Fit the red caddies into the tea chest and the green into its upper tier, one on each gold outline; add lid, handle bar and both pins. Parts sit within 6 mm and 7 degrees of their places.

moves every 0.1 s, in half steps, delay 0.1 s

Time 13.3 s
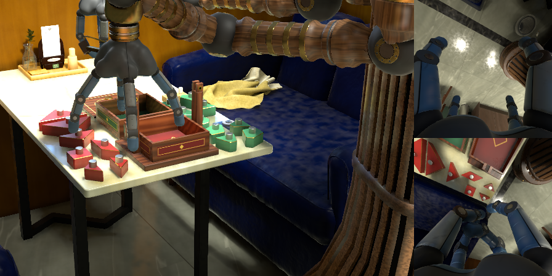C523 R429638717500600500521500402000t500499671i525500679m500474614r475500679e490610790 L461638587500600500479500598195t500610679i610500679m500390679r390500679e512611666

Rt500511493
hold
R498498504500498500500e501490503
R490498515502496501500e507476512
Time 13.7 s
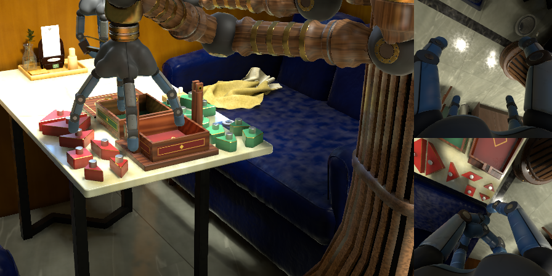C523 R429638717500600500522500402000t500509665i525500679m500475613r475500679e490610790 L461638587500600500479500598195t500610679i610500679m500390679r390500679e512611666

R474498543504492502500t500504496e516442526
R459500569506486501500t500503496e525414535 Le499504497
R447510590507482504500t500503496e531400533
R437526600509478504500t500503496e533410528
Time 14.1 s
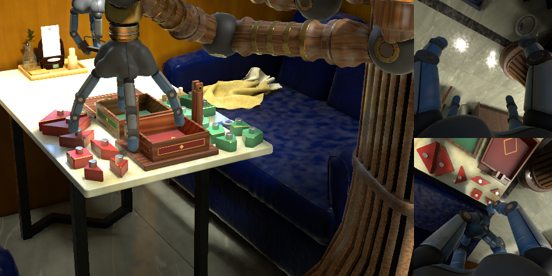C523 R420639732499600505532505405000t500510662i525500679m500475613r475500679e496591797 L461638587500600500479500598195t500610679i610500679m500390679r390500679e512611666

R433554608508478506500t500504496e519462516
R432582609508478506500t500504495e513522515
R434604610510478507500e505556512
R435614608509478509500e502560505
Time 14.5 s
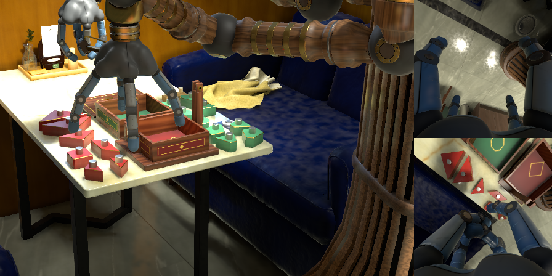C523 R406653753496599510546510412000t500512659i525500679m500475613r475500679e499588800 L461638586500600500479500598195t500610679i610500679m500390679r390500679e512611666

R434616606509476509500e498560499 Le497500496
R434614606511476510500t500501500e491566491
R437614605510478512500e487562487
R437618605510478512500t500501501e484570479
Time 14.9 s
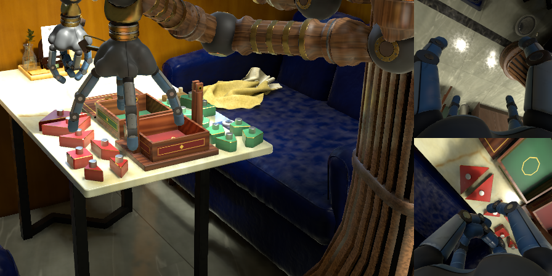C523 R389683781489598515561518423000t500513658i525500679m500475613r475500679e498604799 L461638587500600500479500598195t500610679i610500679m500390679r390500679e511611666

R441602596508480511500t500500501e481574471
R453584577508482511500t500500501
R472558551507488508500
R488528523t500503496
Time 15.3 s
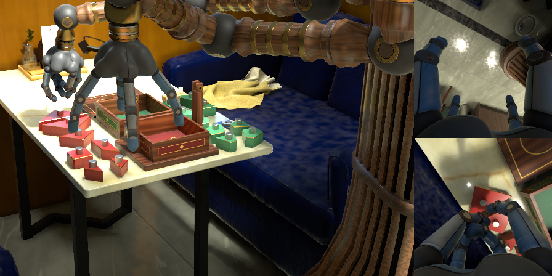C523 R378702799483597517570524433000t500510661i525500679m500475613r475500679e494616793 L461638587500600500479500598195t500610679i610500679m500390679r390500679e511611666

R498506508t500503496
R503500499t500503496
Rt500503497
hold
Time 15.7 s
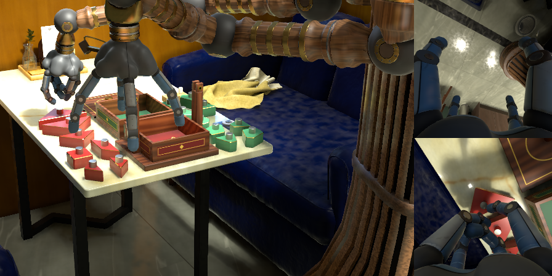C523 R378703800482597518570525433000t500512658i525500679m500475613r475500679e494617793 L461638587500600500479500598195t500610679i610500679m500390679r390500679e511611666

Rt500502498
hold
R501496503501498503500t500501499
R500496509503496504500t500501500
R496500522504496504500
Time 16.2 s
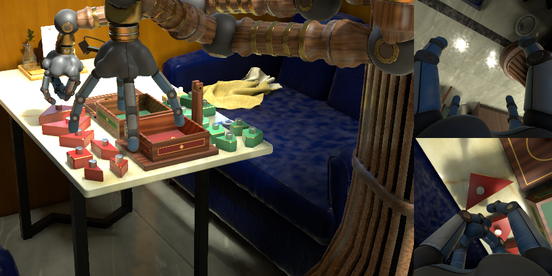C523 R377703801481596518570526434000t500513657i525500679m500475613r475500679e495617794 L461638587500600500479500598195t500610679i610500679m500390679r390500679e511611666

R492502538507492508500t500501501
R491506540506492510500t500500501
R495510529505494507500t500500501
R498508513504496504500t500500501
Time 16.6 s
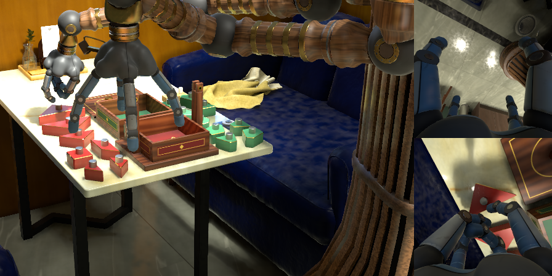C523 R375704808475595521572532438000t500513659i525500679m500475613r475500679e496618795 L461638587500600500479500598195t500610679i610500679m500390679r390500679e511611666

Rt500501500
R503496499t500503496
R503496499t500503496
Rt500503496
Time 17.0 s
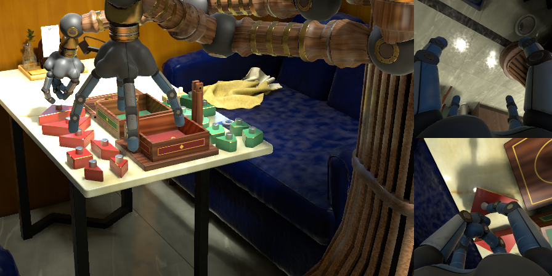C523 R374706810473594522572535440000t500511659i525500679m500475613r475500679e497619795 L461638586500600500479500598195t500610679i610500679m500390679r390500679e511611666

R501498503t500503497
R500498509
R500496513t500502498
R499496515
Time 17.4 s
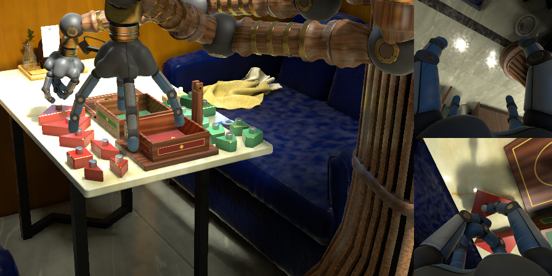C523 R374706812473594522572535440000t500513657i525500679m500475613r475500679e496620795 L461638587500600500479500598195t500610679i610500679m500390679r390500679e511611666

R499496511t500501499
R501498503t500501500
hold
Rt500501501
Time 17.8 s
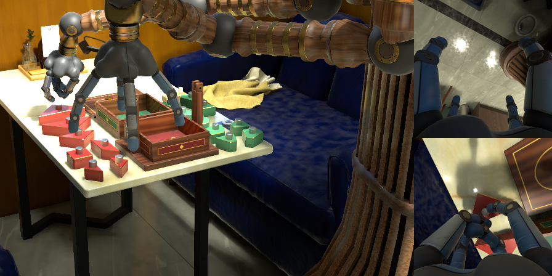C523 R373706814473594522572535440000t500513658i525500679m500475613r475500679e496620794 L461638587500600500479500598195t500610679i610500679m500390679r390500679e511611666

Rt500500501
R503498499t500500501
R503504499t500500501
R504514497498502499500t500501500
R504526497t500503496
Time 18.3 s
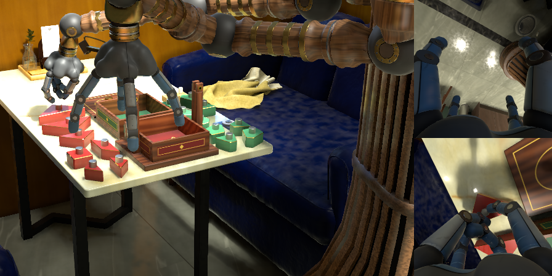C523 R373707814474594522572534440000t500511661i525500679m500475613r475500679e495620794 L461638587500600500479500598195t500610679i610500679m500390679r390500679e511611666

R504528497t500503496e488514479
R503518499t500503496
R503506499t500503497
hold
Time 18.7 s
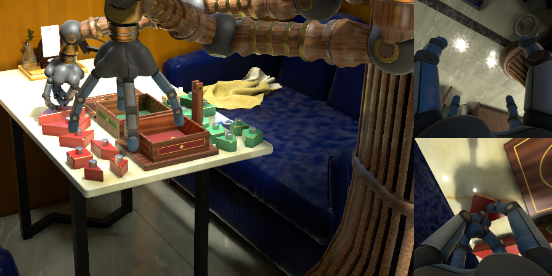C523 R373713814474594522572534439000t500512658i525500679m500475613r475500679e494622792 L461638587500600500479500598195t500610679i610500679m500390679r390500679e511611666

Rt500502498
hold
Rt500501499
Rt500501500
hold
Rt500501501
Rt500500501
Rt500500501
R504496497t500500501
Rt500501500
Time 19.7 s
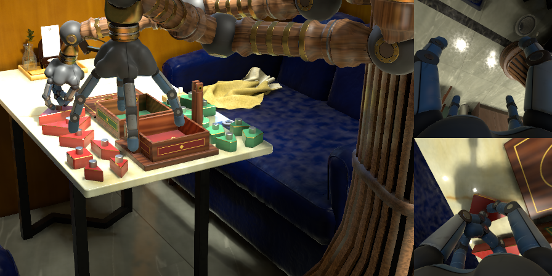C523 R373713814474594522572534439000t500512659i525500679m500475613r475500679e494623791 L461638587500600500479500598195t500610679i610500679m500390679r390500679e511611666

Rt500503496i493500500r507500500
Rt500503496i490500497r510500497
Rt500503496i489500496r511500496
Rt500503497i488500494r513500494
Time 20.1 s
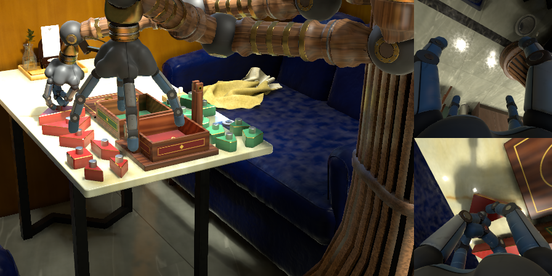C523 R373713814474594522572534439000t500512658i519500678m500475613r480500679e494623791 L461638587500600500479500598195t500610679i610500679m500390679r390500679e511611666

Ri487500493r514500492
Rt500502498
Ri487500493r513500493
Rt500501499
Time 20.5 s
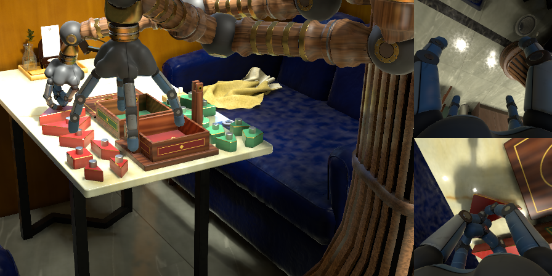C523 R373713814474594522572534439000t500513657i519500678m500475613r482500678e494623791 L461638587500600500479500598195t500610679i610500679m500390679r390500679e511611666

Rt500501500
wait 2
R507486495500504500500
R512474486500512500500
R522448469500528500500
R534424454500544500500
